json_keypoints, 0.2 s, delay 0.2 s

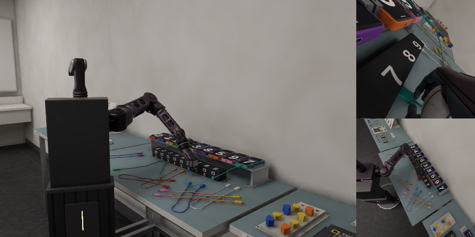R 92 -550 29, 0 0 -100, -93 -38 0, 4, tips 14 24 91, 16 46 92, 5 36 62, -8 34 56, -18 33 50. Base. Camera -1368 -94 569, 95 -25 -17, -25 -97 1
{"arm": {"points": [92.6, -550.8, 149.4, 103.6, -545.7, 29.4, 81.1, -554.9, 29.4], "thumb": [14.2, 24.2, 90.9], "index": [15.7, 45.8, 92.3], "middle": [5.0, 36.3, 62.3], "ring": [-8.0, 33.8, 55.7], "little": [-18.2, 32.9, 49.5]}, "base": [0.0, 0.0, 0.000]}

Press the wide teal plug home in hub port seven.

{"arm": {"points": [93.0, -550.8, 149.3, 102.0, -546.5, 29.3, 83.5, -554.1, 29.3], "thumb": [15.2, 34.1, 86.9], "index": [16.9, 39.3, 88.3], "middle": [5.0, 36.4, 58.2], "ring": [-8.0, 33.8, 52.7], "little": [-17.2, 32.9, 47.5]}, "base": [0.1, -0.1, 0.000]}
